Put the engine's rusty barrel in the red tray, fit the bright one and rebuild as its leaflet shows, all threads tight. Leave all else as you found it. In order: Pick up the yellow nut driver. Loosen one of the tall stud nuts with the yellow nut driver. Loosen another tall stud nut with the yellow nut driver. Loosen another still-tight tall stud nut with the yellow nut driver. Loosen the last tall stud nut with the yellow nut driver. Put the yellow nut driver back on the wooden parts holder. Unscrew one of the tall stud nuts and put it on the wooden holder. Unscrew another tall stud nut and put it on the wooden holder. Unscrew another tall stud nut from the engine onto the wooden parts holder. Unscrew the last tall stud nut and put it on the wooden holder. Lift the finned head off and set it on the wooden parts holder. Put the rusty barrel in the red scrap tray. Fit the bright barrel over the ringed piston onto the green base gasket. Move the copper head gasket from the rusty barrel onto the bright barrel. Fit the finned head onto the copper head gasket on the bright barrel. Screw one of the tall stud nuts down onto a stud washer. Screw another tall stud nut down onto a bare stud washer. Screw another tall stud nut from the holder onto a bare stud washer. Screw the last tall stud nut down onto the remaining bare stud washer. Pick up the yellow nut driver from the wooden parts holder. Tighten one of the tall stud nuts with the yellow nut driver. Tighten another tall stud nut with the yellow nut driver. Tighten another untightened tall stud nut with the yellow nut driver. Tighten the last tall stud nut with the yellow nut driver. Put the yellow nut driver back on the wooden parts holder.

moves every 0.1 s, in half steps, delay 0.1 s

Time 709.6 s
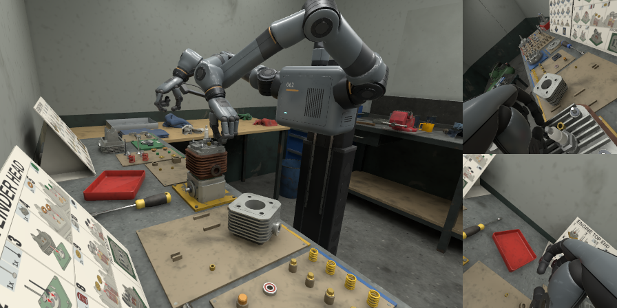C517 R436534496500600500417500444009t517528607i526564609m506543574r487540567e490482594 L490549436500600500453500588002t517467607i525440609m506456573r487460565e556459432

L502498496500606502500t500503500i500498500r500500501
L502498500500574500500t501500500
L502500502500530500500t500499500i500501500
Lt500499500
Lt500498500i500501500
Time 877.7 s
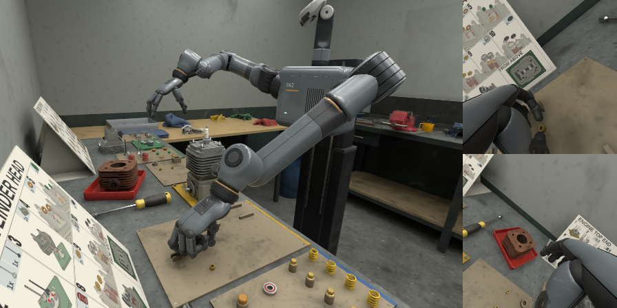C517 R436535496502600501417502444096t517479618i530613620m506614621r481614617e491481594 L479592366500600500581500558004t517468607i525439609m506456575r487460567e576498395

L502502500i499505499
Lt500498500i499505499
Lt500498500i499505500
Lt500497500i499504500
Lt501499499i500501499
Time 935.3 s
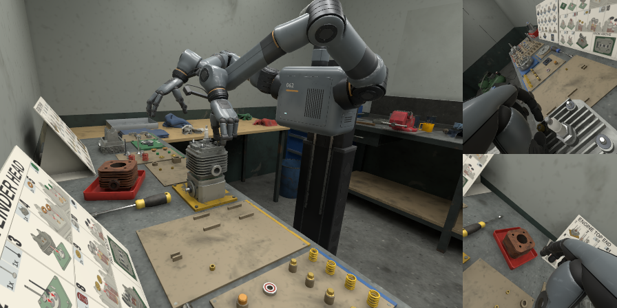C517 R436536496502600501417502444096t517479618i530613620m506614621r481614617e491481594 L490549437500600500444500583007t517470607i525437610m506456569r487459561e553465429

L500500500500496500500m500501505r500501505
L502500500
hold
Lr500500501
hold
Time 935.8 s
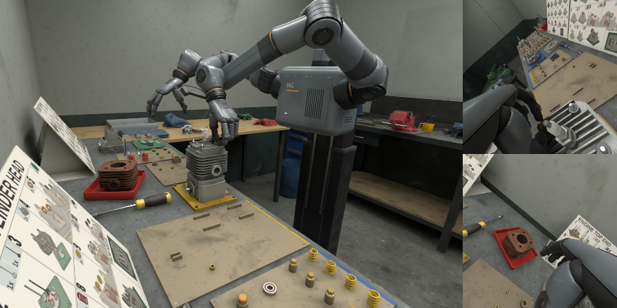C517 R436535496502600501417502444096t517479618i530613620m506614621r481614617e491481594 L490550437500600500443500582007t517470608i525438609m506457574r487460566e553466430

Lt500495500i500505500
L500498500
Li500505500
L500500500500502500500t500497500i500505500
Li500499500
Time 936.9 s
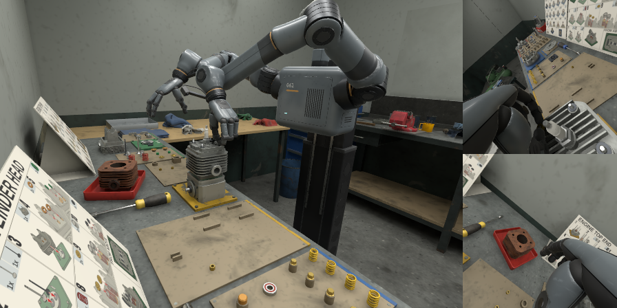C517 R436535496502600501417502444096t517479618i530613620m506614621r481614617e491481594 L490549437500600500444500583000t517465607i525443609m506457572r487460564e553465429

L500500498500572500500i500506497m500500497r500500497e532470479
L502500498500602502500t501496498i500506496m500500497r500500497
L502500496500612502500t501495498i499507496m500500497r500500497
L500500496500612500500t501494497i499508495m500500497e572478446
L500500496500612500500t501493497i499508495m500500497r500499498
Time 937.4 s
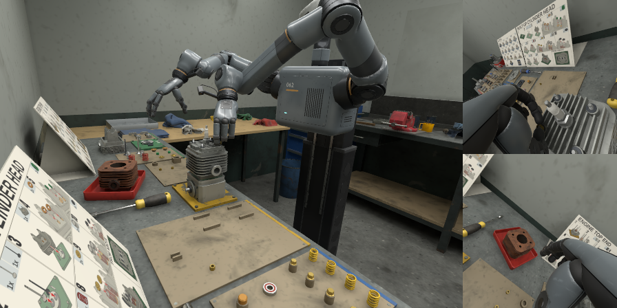C517 R436535496502600501417502444096t517479618i530613620m506614621r481614617e491481594 L490550436500600500519500598000t517465606i525444608m506456567r487460559e567458419

L498500498500612502500t501491497i499509495m500499498r500499498e581500437
L498500498500612502500t502491497m500499498
L500500496500586500500r500499499
L500500496500542500500
hold
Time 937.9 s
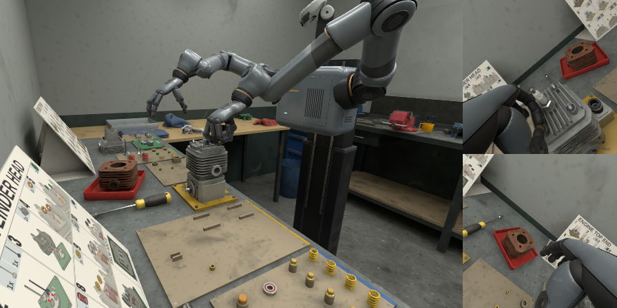C517 R436535496502600501417502444096t517479618i530613620m506614621r481614617e491481594 L489549436500600499590500544000t517464607i525444609m506455564r487458557e583460406

hold
hold
hold
L500500498502496500500t501494497i499508496r500499500
L500500498502484500500t501498499i500503499r500499500e491494509
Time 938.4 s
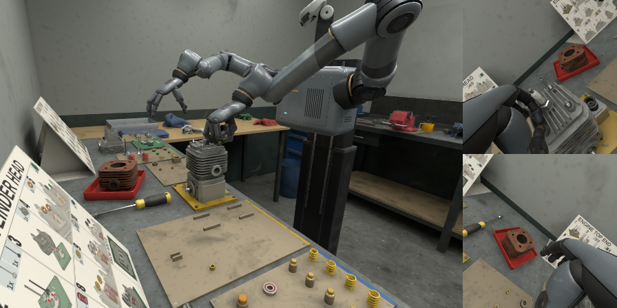C517 R436535496502600501417502444096t517479618i530613620m506614621r481614617e491481594 L489549436500600500590500544000t517464607i525444609m506455563r487458557e583460406

L502500498500446500500t500501500i500499500r500501500
L504502500500408500500t500501500i500498500r500501500e436484550
L502502504500392500500t500502500i500497500
L500500506500388498500t500502500i500497500e419498565
L500500506500388498500t500504500i500496500
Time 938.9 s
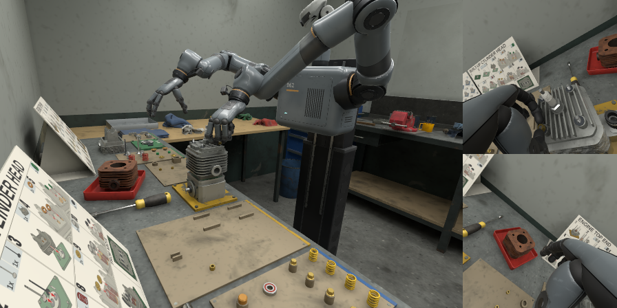C517 R436535496501600501417502444096t517479618i530613620m506614621r481614617e491481594 L490549436499600501541500591002t517467607i525442609m506455563r487458557e568458418

L500500506500388498500t500504500
L500502506500388498500t500502500i500497500m500501504r500501504e434532554
L500500506500396498500i500499500m500501507r500501505
L500500506500434498500m500501507r500502506
L500500502500476498500m500500506r500501506
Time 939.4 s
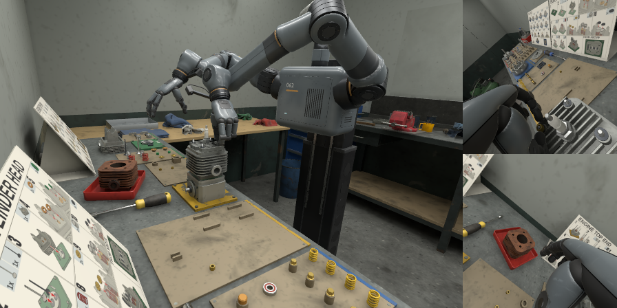C517 R436536496502600501417502444096t517479618i530613620m506614621r481614617e491481594 L490549437499600500447500585006t517470607i525438609m506457569r487459561e553465429

Lm500500505
hold
hold
Lr500500501
Lt500495501i499505500
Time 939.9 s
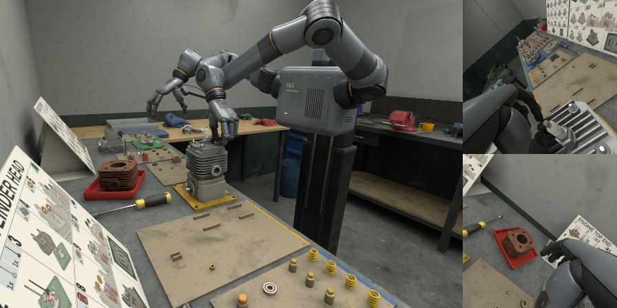C517 R436535496502600501417502444096t517479618i530613620m506614621r481614617e491481594 L490549437500600500443500582006t517470607i525438609m506457575r487460566e553466430

hold
Li499506499
Lt500497500i500501500
Lt501502499i500501499
Lt501498497i500504497m500500499r500500499
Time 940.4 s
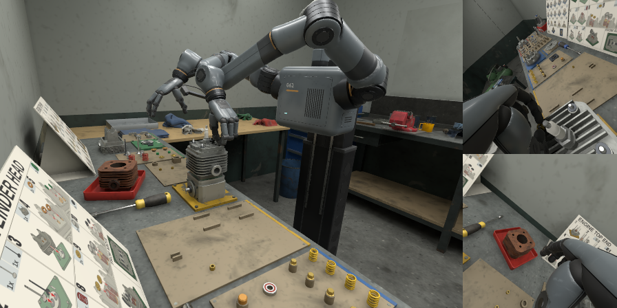C517 R436535496502600501417502444096t517479618i530613620m506614621r481614617e491481594 L490549437500600500443500582000t517466608i525442610m506457575r487460567e553466430

L500500500500502500500t501494496i499508495m500500497r500500497
Lt501493497i499509496
L500500502500502500500i499509495m500500497r500500497
L500500502500504500500t501496499i500506497m500500497r500500497
L500500500500530500500t501497499i500505497m500500497r500500497
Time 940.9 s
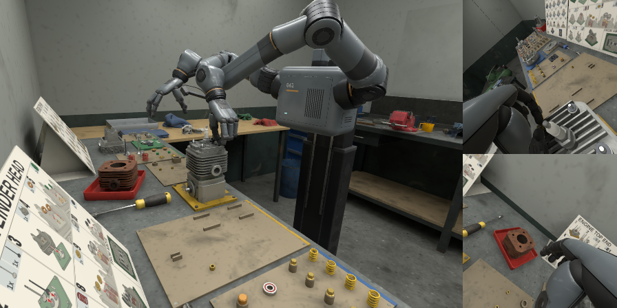C517 R436535496502600501417502444096t517479618i530613620m506614621r481614617e491481594 L490549437500600500444500583000t517465606i525443609m506457571r487460563e553465429

L500500498500572500500t501496499i500506497m500500497r500500497e532470479
L502500498500602500500t501495498i499507496m500500497r500500497
L502500496500612502500t501494498m500500497
L500500496500612502500t501493497i499508495m500500497r500499498e572478446
L500500496500612500500t502493497i499509495
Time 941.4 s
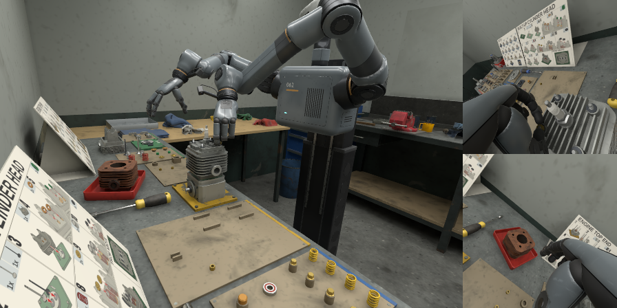C517 R436535496502600501417502444096t517479618i530613620m506614621r481614617e491481594 L490549436500600500519500598000t517465607i525443609m506457566r487460559e567458419

L498500496500612500500t502491496i499510494m500499498r500499499e581502437
L498500496500612502500r500499499
L500500498500586502500m500499499r500499499
L500500498500542500500
hold
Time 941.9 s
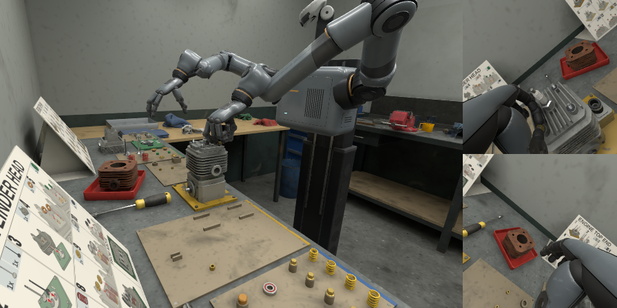C517 R436535496502600501417502444096t517479618i530613620m506614621r481614617e491481594 L489549436500600499590501544000t516465607i525443609m506455564r487458557e583461406

hold
Lt503494498i500508496r500499499
Lt503497499i500505497
hold
L502502496
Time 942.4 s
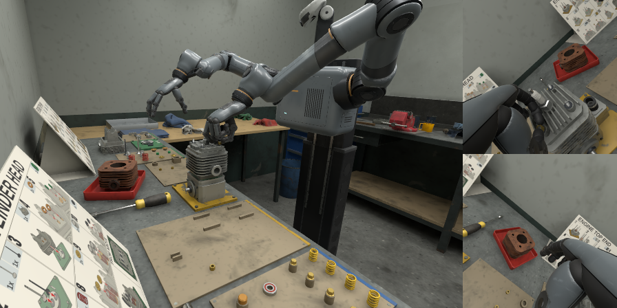C517 R436535496502600501417502444096t517479618i530613620m506614621r481614617e491481594 L489549436500600500590500543000t517465607i525444609m506455564r486457556e583461406

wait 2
Lt501495498i500506497
Lt501494498i499507496
L502502498t501495498i500506497
L502500498500496500500t501498499i500502499
L504500498502486500500t500501500i500499500e493492509
L504502500502448500500t500502500i500498500
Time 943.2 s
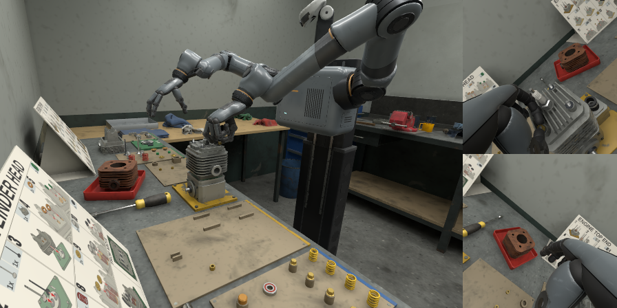C517 R436535496502600501417502444096t517479618i530613620m506614621r481614617e491481594 L489549436500600500589500546000t518465607i525444609m506455564r486457556e583460407

L504502500500408500500t500503500i500498500e436486548
L502500504498392500500t500503500i500498500
L501498508498388498500t500503500i500496500m500500501r500500501e417498567
L501498508500386498500m500501505r500501505e419508567
L500498506500386498500t500501501m500501507r500503506e427520560
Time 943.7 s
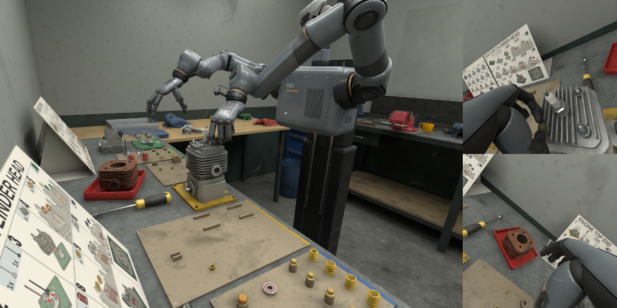C517 R436535496502600501417502444096t517479618i530613620m506614621r481614617e491481594 L490550436500600500521500598005t518469607i525439609m506455564r486457557e564459421

L500500504500388498500m500501507r500502507
L500500506500396498500m500500506r500501505
L500500506498434498500r500500504
hold
L500498502500496500500m500500501
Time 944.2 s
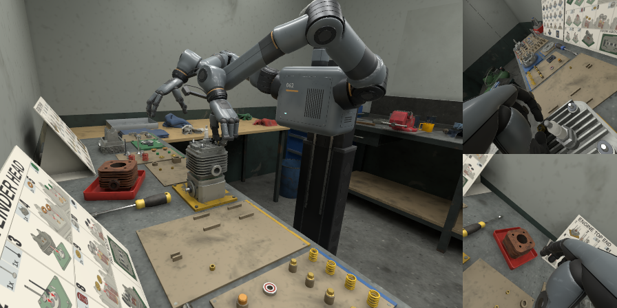C517 R436536496502600501417502444096t517479618i530613620m506614621r481614617e491481594 L490550437500600500443500582006t517470608i525438609m506456574r487460566e553466429

Lm500500501r500500501
Lt500497500i500503500
L500502500t500495500i500505500
Li500505500
Lt500497500i500505500
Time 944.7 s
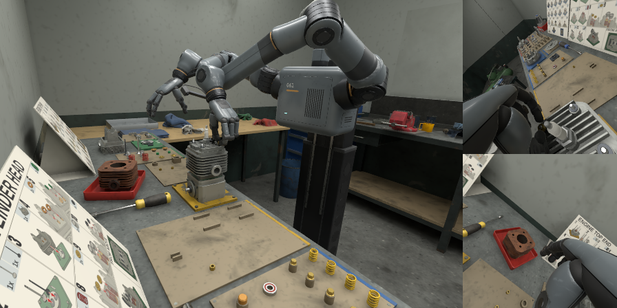C517 R436535496502600501417502444096t517479618i530613620m506614621r481614617e491481594 L490550437500600500443500582001t517467608i525441609m506456575r487460567e553466429

L502500500500502500500t500502499i500501499
Lt501498498i500504497m500500499r500500499
L500500500t501494496i500507495m500500497r500500497
Lt501492497
L500498500500502500500m500500497r500500497
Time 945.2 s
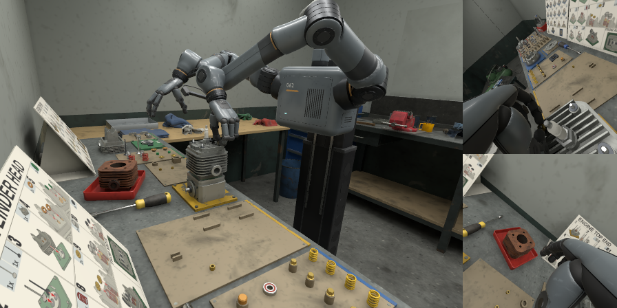C517 R436535496502600501417502444096t517479618i530613620m506614621r481614617e491481594 L490550437500600500443500582000t517466607i525444608m506456573r487460565e553466429

L500498500500504500500t501492497i499508496m500500497r500500497
L500500500500510500500m500500497r500500497
L500500498500540500500t501492497i499509496m500500497r500500497e517482493
L500500498500572500500m500500497r500500497
L502500496500586502500t502491496i499509495m500500497
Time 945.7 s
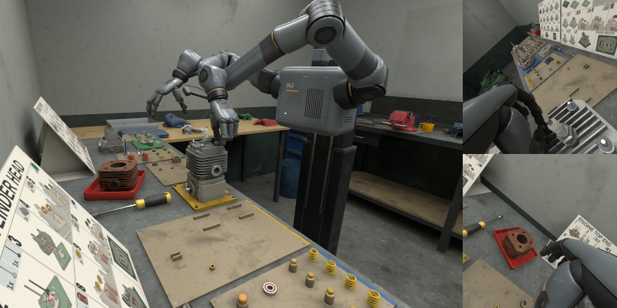C517 R436535496502600501417502444096t517479618i530613620m506614621r481614617e491481594 L490550437500600500463500593000t516465607i525444609m506456568r487460560e557462427

L500500498500588502500m500500497r500499498
L500500498500590500500m500500497r500499498e555478459
L500500498500590500500
L500500498500588500500
L500500498500582500500m500499499r500499499e560502453
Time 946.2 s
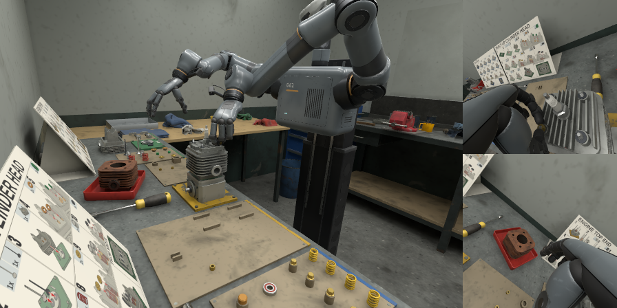C517 R436535496502600501417502444096t517479618i530613620m506614621r481614617e491481594 L490550436500600500544500590000t517465607i525444609m506456564r487459557e572458414

L500500500500552500500
hold
hold
L502500502502500500500
hold
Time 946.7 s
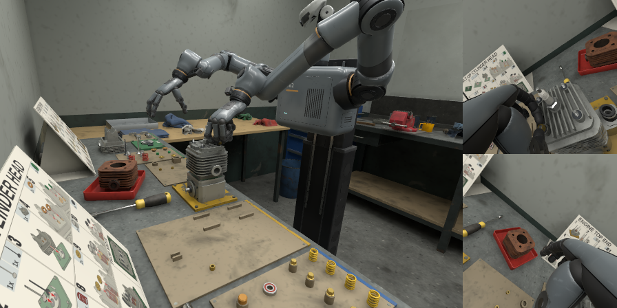C517 R436535496502600501417502444096t517479618i530613620m506614621r481614617e491481594 L490550436500600499570500572000t517465607i525444609m506455563r486458556e577459411

hold
L502500502500494500500t501493497i499508496
L502500502500486500500t501498499i500503499
L502500502500456500500t500501500i500499500
L502500502500426500500t500502500e446496545
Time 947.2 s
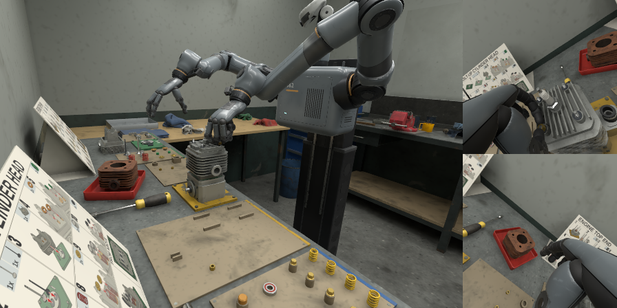C517 R436535496502600501417502444096t517479618i530613620m506614621r481614617e491481594 L490549436500600500564500577000t517465607i525443609m506455563r486458556e574459413

L502500504500412500500t500503500i500498500
L500500506500408500500t500503500i500497500
L500502504500408498500t500503500i500496500e440516549
L502500502500408498500i500496500m500500502r500501502
L502498504500408498500m500500506r500501505
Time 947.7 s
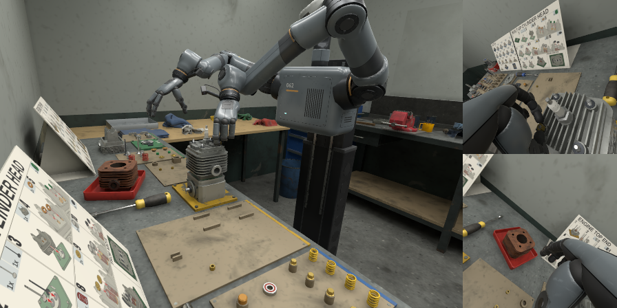C517 R436535496502600501417502444096t517479618i530613620m506614621r481614617e491481594 L490550436499600500489500599005t517469607i525439609m506455563r486458556e559461425

L500500504500414498500m500502507r500501505
L500500504500446498500m500501507r500501506
Lm500500506r500501505
L502500500r500501504
hold
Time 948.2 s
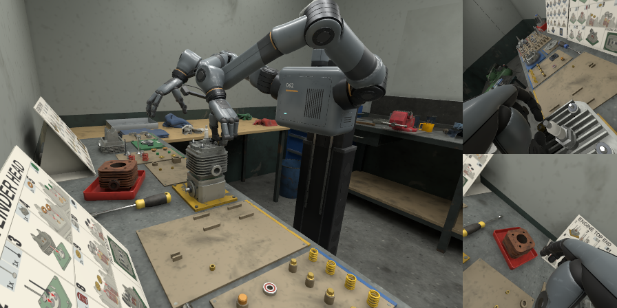C517 R436536496502600501417502444096t517479618i530613620m506614621r481614617e491481594 L490549437500600500443500582007t517470607i525437610m506456573r487460565e553466429

L500498500t501501500i500499499m500500501r500500501
L500482500e503486508
L500464494500502500500r500500501e511468515
L501464468500516500500e524462504
L503474436500532500500e536470479
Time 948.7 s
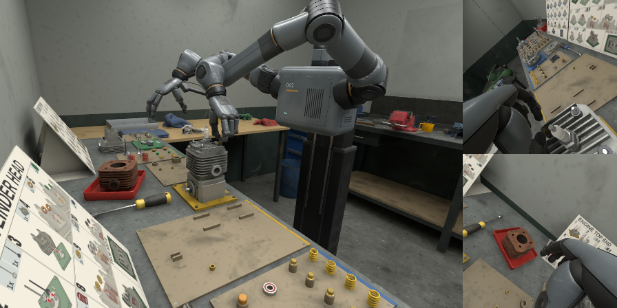C517 R436535496502600501417502444096t517479618i530613620m506614621r481614617e491481594 L490546437500600500444500583008t517471607i525436609m506456575r487460566e554462430

L502488404500546500500
L500500386500554502500e558498429
L502506379500558502500
L502504381498560502500
L502504383498560500500
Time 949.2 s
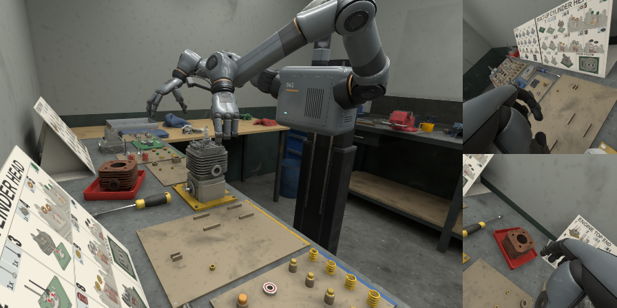C517 R436535496502600501417502444096t517479618i530613620m506614621r481614617e491481594 L490543411500600501483499599008t518471607i525436609m506456575r487460567e568459417

L500504384500558500500
L500504380500558502500e568520452
L502506379500558504500e565522458
L502510381498558502500e555530461
L500520384498558502500e539538465
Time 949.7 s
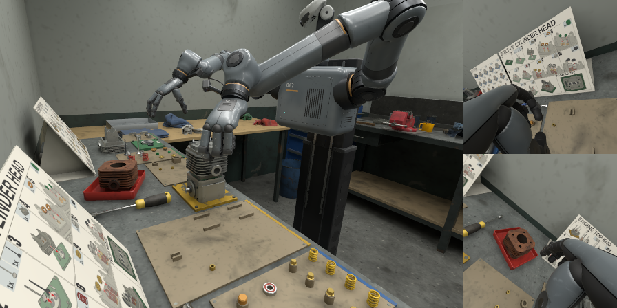C517 R436535496502600501417502444096t517479618i530613620m506614621r481614617e491481594 L490544376501600500543499591008t518471607i525436609m506456575r487460567e588465401

L501544398500550502500e520546470
L501568416500540502500e502552476
L499590444500526502500e488554481
L498602472498514502500e481552486
L499608490
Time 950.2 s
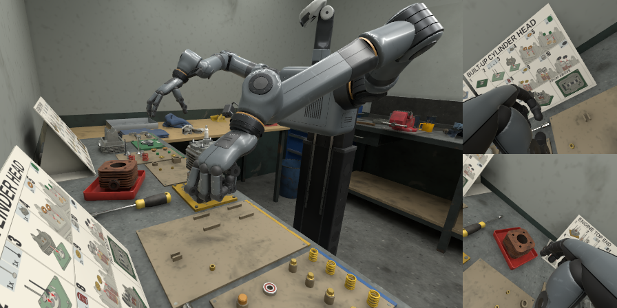C517 R436535496501600501417502444096t517479618i530613620m506614621r481614617e491481594 L490558355501600500572499570008t518471607i525436609m506456575r487460567e589476396

L500606498
L500596502
L500580500
L500558500500500502500
L498540502
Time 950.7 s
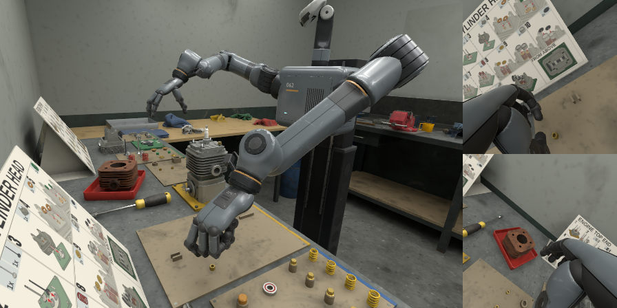C517 R436535496502600501417502444096t517479618i530613620m506614621r481614617e491481594 L490586354501600500573500568008t518471607i525436609m506456575r487460567e583493393

L498520500
L500506500
hold
hold
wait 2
L500500502
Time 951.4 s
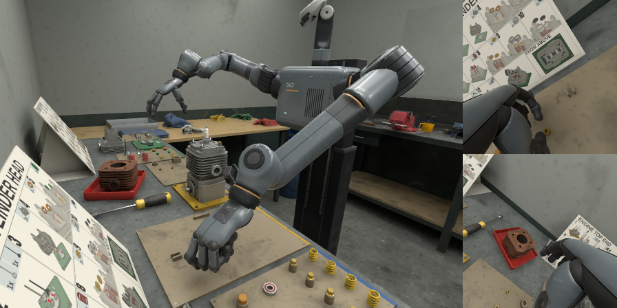C517 R436535496502600501417502444096t517479618i530613620m506614621r481614617e491481594 L490590354500600500573500568008t518471607i525436609m506456575r487460567e583495393

hold
hold
hold
L502506502
L502514504500502500500
L502516502
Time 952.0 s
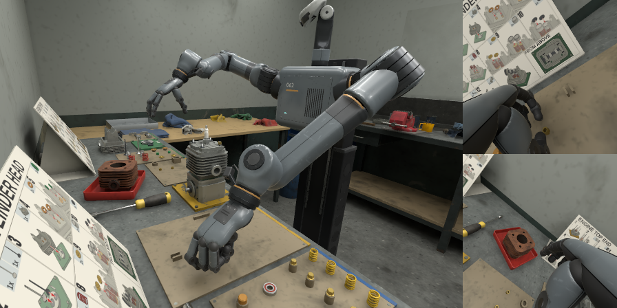C517 R436535496502600501417502444096t517479618i530613620m506614621r481614617e491481594 L490591355500600500574500567008t518471607i525436609m506456575r487460567e583496393

L500514500
L500508500
hold
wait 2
L500504500
L500508500
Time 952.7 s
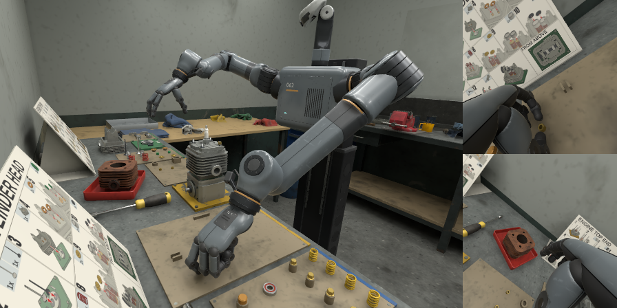C517 R436535496502600501417502444096t517479618i530613620m506614621r481614617e491481594 L490593355500600500574500567008t518471607i525436609m506456575r487460567e583497393

L500512500
L500510500
L500500500i500500501
L500498500t500500501
hold
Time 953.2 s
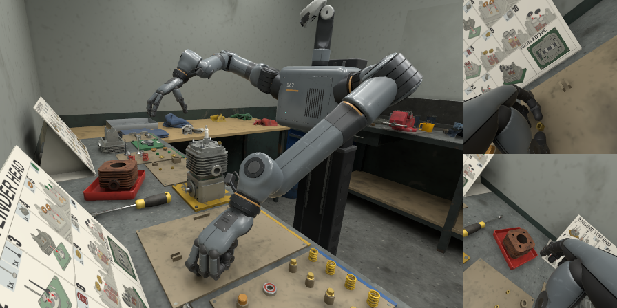C517 R436535496501600501417502444096t517479618i530613620m506614621r481614617e491481594 L490594355500600500574500567008t518471607i525437609m506456575r487460567e583498393

hold
hold
hold
Lt500497500i500504500
Lt500496500i500505500
Li500505500
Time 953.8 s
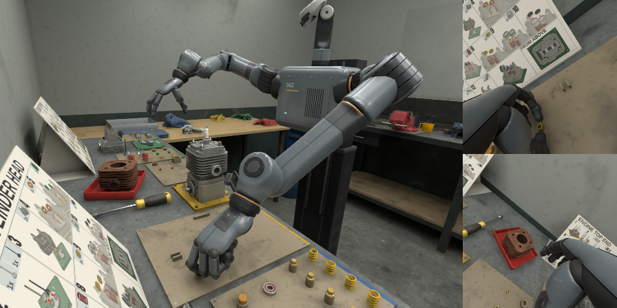C517 R436535496502600501417502444096t517479618i530613620m506614621r481614617e491481594 L490594354500600500574500567004t518469608i525440609m506456575r487460567e583498393

Lt500497500i500505500
Li500505500
Lt500497500i500505500
Lt500500499i500501499r500500499
Lt501498498i500503497m500500497r500500497
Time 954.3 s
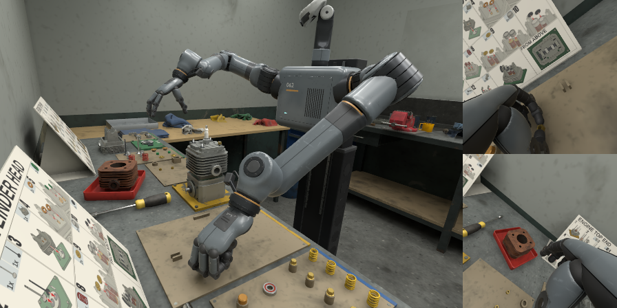C517 R436535496502600501417502444096t517479618i530613620m506614621r481614617e491481594 L490594355500600500574500567000t517467608i525444610m506456575r487460567e583498393

Lt501497498
Lt501495498i500505498m500500497r500500497
Lm500500497r500500497
Lm500500497r500500497
Lm500500497r500500497
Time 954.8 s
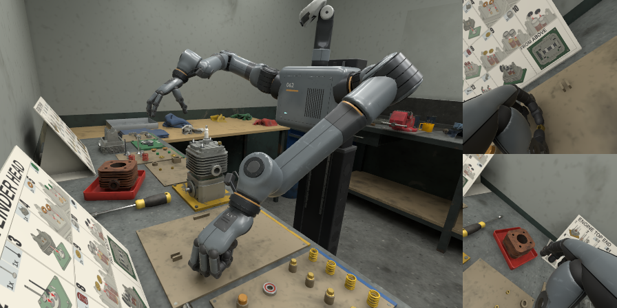C517 R436535496502600501417502444096t517479618i530613620m506614621r481614617e491481594 L490594355500600500574500567000t517466607i525445609m506456570r487460562e583498393

L500496500m500500497r500500497
L500480500
L500462504m500500497r500499498
L499446512500504500500
L498430520500506500500
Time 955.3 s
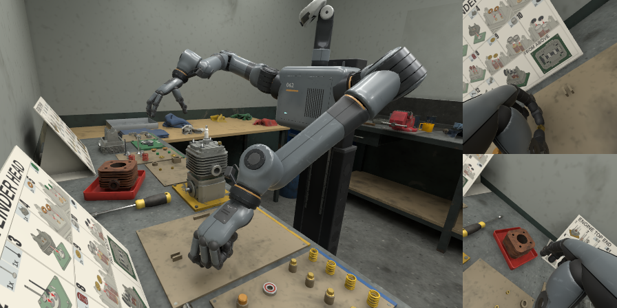C517 R436535496502600501417502444096t517479618i530613620m506614621r481614617e491481594 L490587356500600500575500566000t517466607i525445609m506456565r487459558e585493392

L497412530502508500500m500499498r500499499e519436506
L495400539502510500500e521430510
L494394543500510498500e523434512
L494394549500510498500r500499499e525440514
L493398557502512500500e523444516
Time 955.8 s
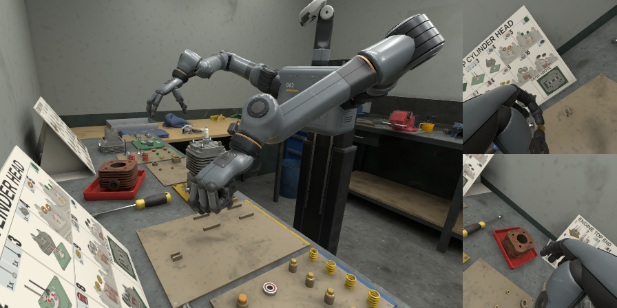C517 R436535496502600501417502444096t517479618i530613620m506614621r481614617e491481594 L489563364500600500580501561000t517466607i525445609m506455564r487458557e590480394

L492410569502514498500
L489426585500514498500
L488446599500512498500
L485464608500512500500e493470517
L483480612502512500500
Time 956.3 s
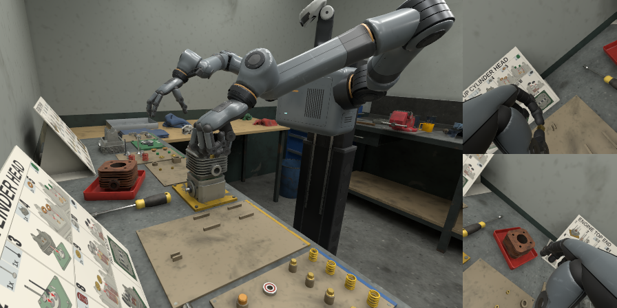C517 R436535496502600501417502444096t517479618i530613620m506614621r481614617e491481594 L486542390500600500587501550000t517466607i525445609m506455564r486457556e595466399

L483486614502512498500
L481490612500512498500
L477498604500510500500e461486519
L472506595502510500500e456490522
L470512579502508500500e453498520
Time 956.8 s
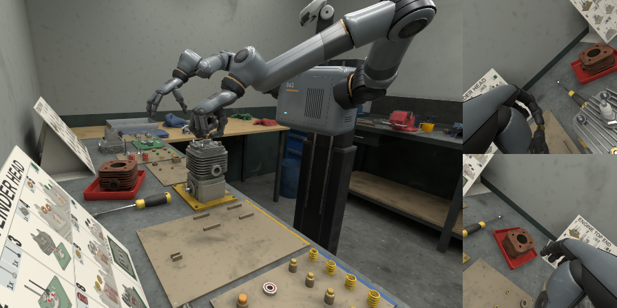C517 R436535496501600501417502444096t517479618i530613620m506614621r481614617e491481594 L480541419500600500591500541000t517466607i525445609m506455564r486457556e586462404

L475518560e459504515
L485524533500502500500e472508506
L495524512e484510501
L500514502
hold
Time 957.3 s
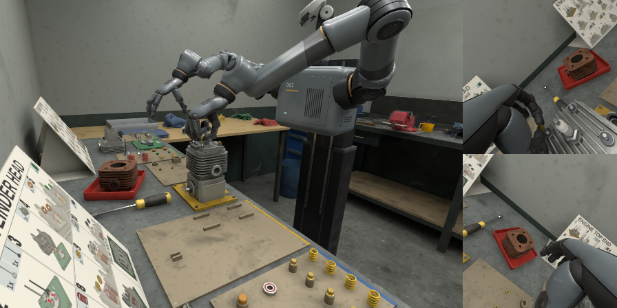C517 R436536496502600501417502444096t517479618i530613620m506614621r481614617e491481594 L476546428501600500592499539000t517466607i525445609m506455564r486457556e579464406

hold
L500500500
L500502500
L498508498
L498512498
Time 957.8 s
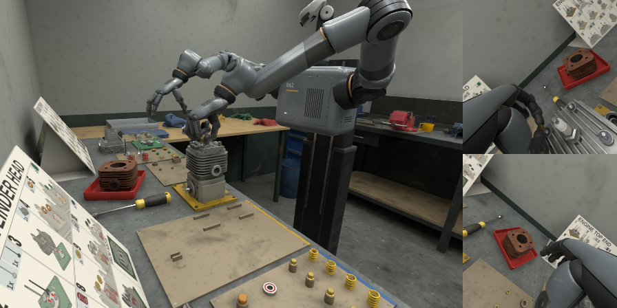C517 R436535496502600501417502444096t517479618i530613620m506614621r481614617e491481594 L476547427500600500592500539000t517466607i525445609m506455564r486457556e578464406

L500512500
L500510500
hold
hold
L500500500
